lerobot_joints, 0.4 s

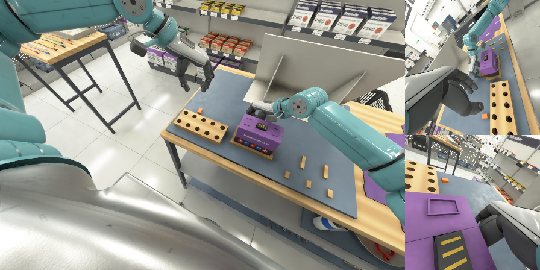R joints 74 16 -75 76 68 -54 16, 553 37 28, -15 15 -98, 71 70 0, 15, tips 15 26 124, 15 68 126, 6 44 75. L joints 124 68 -106 119 106 -56 -7, 446 224 209, 0 0 -100, -57 82 0, 32, tips 15 -23 124, 24 -71 126, 7 -71 126. Torso joints 293. Base. Camera 137 34 477, 50 27 -82, 47 -88 0
{"right_j1.pos": 74.2, "right_j2.pos": 15.6, "right_j3.pos": -75.3, "right_j4.pos": 76.3, "right_j5.pos": 68.0, "right_j6.pos": -53.6, "right_j7.pos": 16.4, "right_grip.pos": 16, "right_thumb_x.pos": 14.8, "right_thumb_y.pos": 25.6, "right_thumb_z.pos": 124.2, "right_index_x.pos": 15.2, "right_index_y.pos": 67.6, "right_index_z.pos": 125.6, "right_middle_x.pos": 6.0, "right_middle_y.pos": 43.6, "right_middle_z.pos": 74.6, "left_j1.pos": 124.1, "left_j2.pos": 68.3, "left_j3.pos": -106.3, "left_j4.pos": 118.9, "left_j5.pos": 106.0, "left_j6.pos": -55.7, "left_j7.pos": -6.6, "left_grip.pos": 34, "left_thumb_x.pos": 15.1, "left_thumb_y.pos": -23.3, "left_thumb_z.pos": 124.3, "left_index_x.pos": 23.7, "left_index_y.pos": -70.5, "left_index_z.pos": 125.9, "left_middle_x.pos": 6.7, "left_middle_y.pos": -70.6, "left_middle_z.pos": 125.5, "t1.pos": 293.0, "forward.pos": 0.0, "left.pos": 0.0, "turn_left.pos": 0.0}

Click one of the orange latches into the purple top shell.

{"right_j1.pos": 74.2, "right_j2.pos": 15.7, "right_j3.pos": -75.3, "right_j4.pos": 76.4, "right_j5.pos": 67.9, "right_j6.pos": -53.6, "right_j7.pos": 16.4, "right_grip.pos": 6, "right_thumb_x.pos": 14.8, "right_thumb_y.pos": 30.6, "right_thumb_z.pos": 124.2, "right_index_x.pos": 15.2, "right_index_y.pos": 61.6, "right_index_z.pos": 125.6, "right_middle_x.pos": 6.0, "right_middle_y.pos": 43.5, "right_middle_z.pos": 74.6, "left_j1.pos": 124.1, "left_j2.pos": 68.3, "left_j3.pos": -106.3, "left_j4.pos": 118.9, "left_j5.pos": 106.0, "left_j6.pos": -55.7, "left_j7.pos": -6.7, "left_grip.pos": 34, "left_thumb_x.pos": 15.2, "left_thumb_y.pos": -22.8, "left_thumb_z.pos": 124.3, "left_index_x.pos": 24.1, "left_index_y.pos": -71.4, "left_index_z.pos": 125.9, "left_middle_x.pos": 6.7, "left_middle_y.pos": -70.5, "left_middle_z.pos": 125.6, "t1.pos": 293.0, "forward.pos": -0.1, "left.pos": 0.0, "turn_left.pos": 0.0}
